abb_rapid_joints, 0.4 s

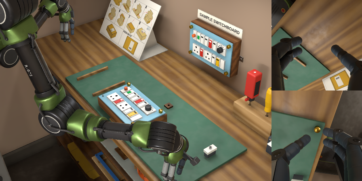R joints 57 7 93 38 -88 107, 379 -562 72, 0 0 -100, -95 -31 0, 23, tips 0 -21 145, 12 20 147, -12 19 147. L joints 19 -2 119 -15 -80 -159, 461 385 166, 0 0 -100, 73 69 0, 56, tips 0 37 146, 12 -36 146, -12 -36 147. Torso joints 739. Base. Camera -131 -1194 1006, 42 69 -59, 83 -55 -6
T_ROB_R: MoveAbsJ [57.5,7.3,92.6,38.5,-88.5,107.0], vmax, fine, tool0;
T_ROB_R: g_MoveTo 23.2;
T_ROB_R: Set_thumb [0.0,-20.7,145.4];
T_ROB_R: Set_index [11.5,19.9,146.9];
T_ROB_R: Set_middle [-11.5,19.4,146.5];
T_ROB_L: MoveAbsJ [19.5,-1.6,119.1,-15.3,-80.5,-158.7], vmax, fine, tool0;
T_ROB_L: g_MoveTo 55.9;
T_ROB_L: Set_thumb [0.0,37.2,145.7];
T_ROB_L: Set_index [11.5,-35.7,146.3];
T_ROB_L: Set_middle [-11.5,-35.9,146.5];
Set_torso [739.2];
Set_base [0.0,0.0,0.0];

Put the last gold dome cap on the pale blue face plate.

T_ROB_R: MoveAbsJ [57.5,7.4,86.0,39.0,-83.7,103.3], vmax, fine, tool0;
T_ROB_R: g_MoveTo 22.9;
T_ROB_R: Set_thumb [0.0,-20.5,145.6];
T_ROB_R: Set_index [11.5,19.8,146.9];
T_ROB_R: Set_middle [-11.5,20.0,146.5];
T_ROB_L: g_MoveTo 56.3;
T_ROB_L: Set_thumb [0.0,36.9,145.8];
T_ROB_L: Set_index [11.5,-36.1,146.4];
T_ROB_L: Set_middle [-11.5,-36.2,146.6];
Set_base [0.0,0.1,0.0];
